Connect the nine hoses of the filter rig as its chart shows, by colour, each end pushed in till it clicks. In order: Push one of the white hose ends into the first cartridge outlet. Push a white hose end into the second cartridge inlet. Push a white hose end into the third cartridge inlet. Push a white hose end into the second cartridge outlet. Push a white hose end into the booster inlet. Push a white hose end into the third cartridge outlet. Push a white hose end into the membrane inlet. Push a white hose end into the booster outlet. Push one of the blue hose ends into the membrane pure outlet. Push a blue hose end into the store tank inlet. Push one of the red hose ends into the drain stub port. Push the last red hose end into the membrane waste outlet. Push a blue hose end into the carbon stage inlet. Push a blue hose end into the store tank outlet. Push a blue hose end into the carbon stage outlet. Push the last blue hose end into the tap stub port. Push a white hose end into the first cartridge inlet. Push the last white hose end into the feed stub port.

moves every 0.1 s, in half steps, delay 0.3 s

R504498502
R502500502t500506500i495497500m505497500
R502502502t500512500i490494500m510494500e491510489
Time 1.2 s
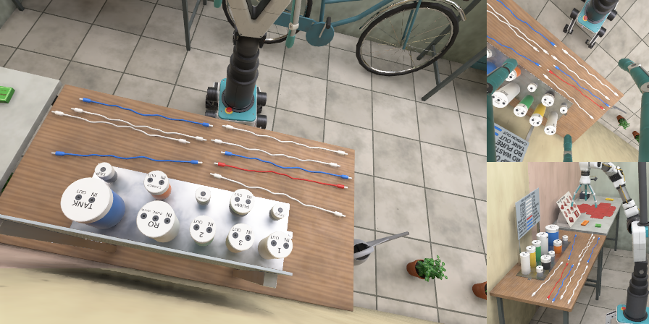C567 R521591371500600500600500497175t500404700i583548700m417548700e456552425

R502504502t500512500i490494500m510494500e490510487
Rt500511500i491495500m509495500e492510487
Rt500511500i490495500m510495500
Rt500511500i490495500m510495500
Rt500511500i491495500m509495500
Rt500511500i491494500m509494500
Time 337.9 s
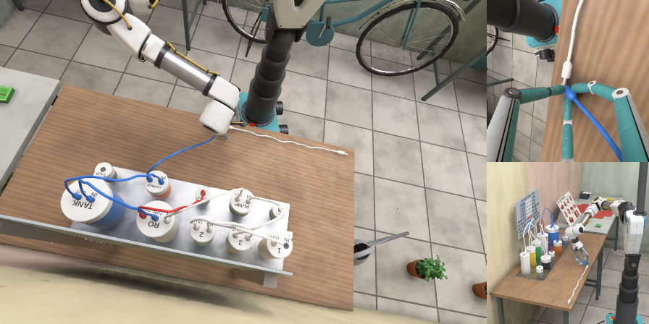C567 R504723376507590542451540422011t500490698i512506699m490505699e432620396

R502470502t500514495m520489491
R502462500
R502464500
hold
hold
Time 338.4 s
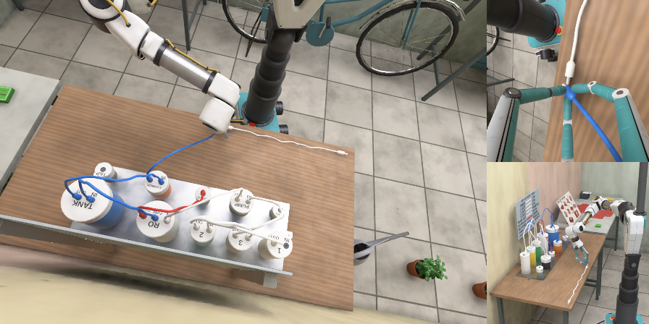C567 R504719376507590542451540422009t500491698i511507699m490505699e431619396

hold
Rt500513495m521490491
hold
hold
hold
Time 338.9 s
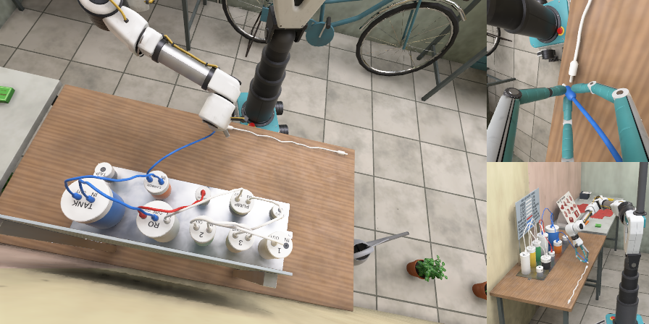C567 R504716376507590542451540422009t500491698i511507699m490505699e431617397

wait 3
R500474500498500500500
R494448497496498501500
R473422489490496503500
R446412479483492504500
R419414468477490505500
R400424460473488507500
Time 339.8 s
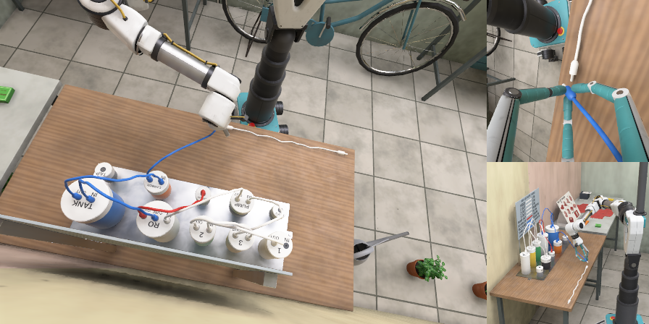C567 R504714376507591542451540422009t500491698i511506699m491505699e430616398

R387438454469486508500
R379450453467484510500i478489491m522490491
R377458451465482508500
R375464452463482508500
R373468450461482507500
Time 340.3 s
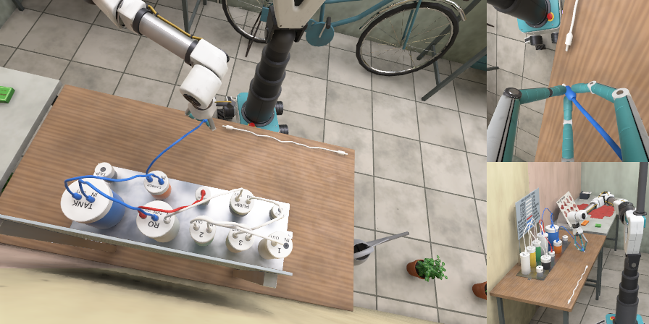C567 R488698368501596527456525414009t500491698i511506699m491505699e422609412

R371472452459482507500e480486610
R371474450459480505500e485490607
R371478448459480505500e492494600
R372482446461480503500
R372488446461480503500
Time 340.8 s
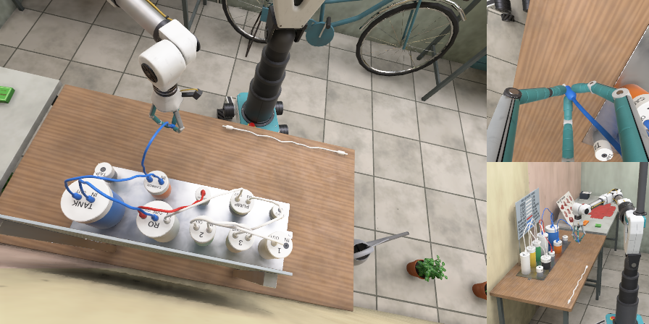C567 R461691356495600501467499406009t500491698i511506699m491506699e417604432

R374494444464482502500t500512496i477490490
R378500443466482502500
R390508440470484500500
R402518442474486501500e500506500
R418526446480490502500e498514484
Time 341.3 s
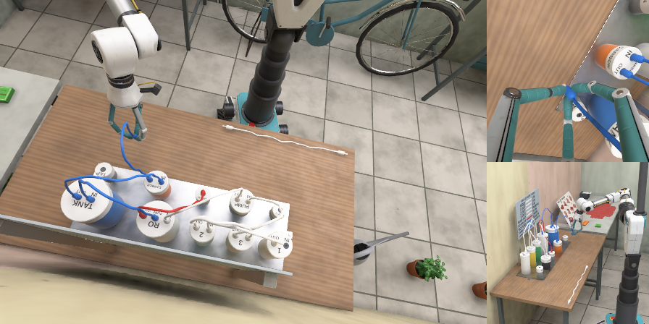C567 R437688344495597476479476405009t500491698i511506699m491506699e416603450

R434530450484494502500e499514474
R453534454490496501500
R470538462
R485536472
R496530479
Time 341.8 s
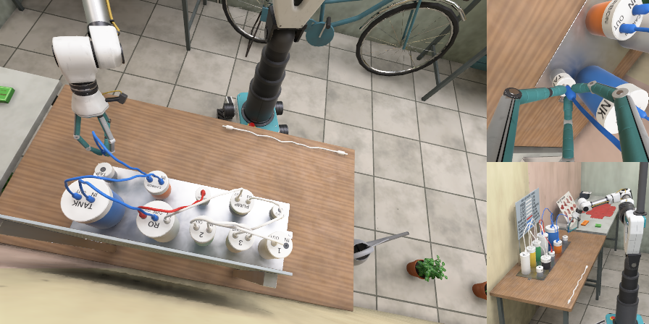C567 R415692330499591458489458410009t500491698i511506699m491506699e416604450

R501518488
Ri477491490m522490490
hold
hold
hold
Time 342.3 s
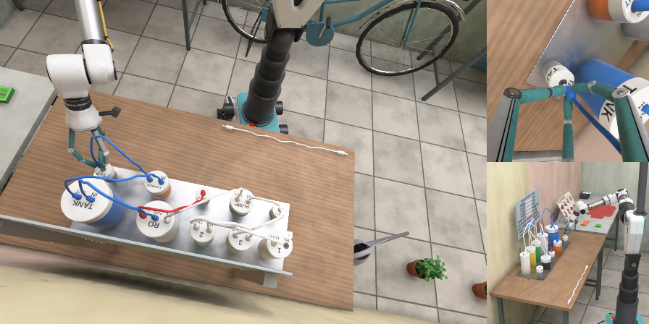C567 R411699323499590456490456411009t500491698i511506699m491506699e416605443

hold
R501498504500500502500
hold
R501502504502500502500
R504506502
R504508502
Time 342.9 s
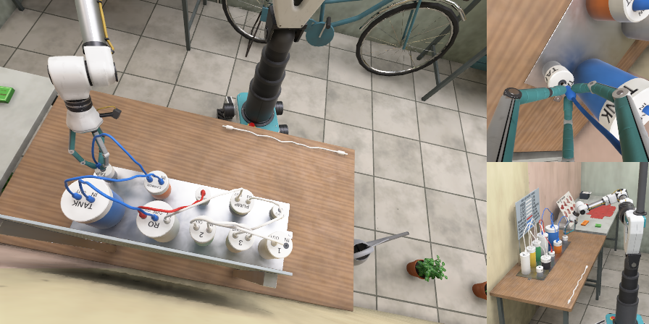C567 R411700323499590456490456411009t500491698i511506698m491506698e416605443

R504508502i477492491
hold
hold
R502498502t500515495i479488491m520488491
hold
